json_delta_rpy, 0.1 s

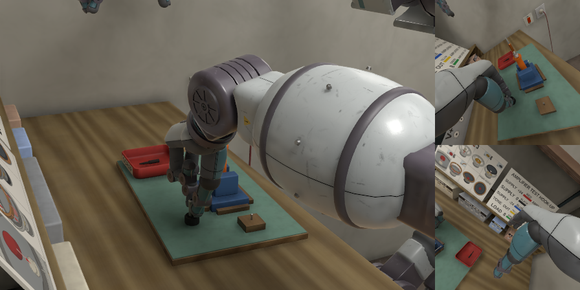R 535 -450 315, 0 0 -100, 100 0 0, 119, tips 21 -14 152, 30 130 154, 6 130 155. L 574 -153 53, 0 -11 -99, 4 99 -11, 0, tips 21 -44 152, 25 -68 155, 8 -54 80. Camera 963 510 451, -51 -78 -37, -84 54 2

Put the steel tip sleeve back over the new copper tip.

{"left": {"position": {"x": 0.1, "y": 0.1, "z": 14.5}, "middle": {"middle_x": 0.0, "middle_y": -1.4, "middle_z": -0.3}}}
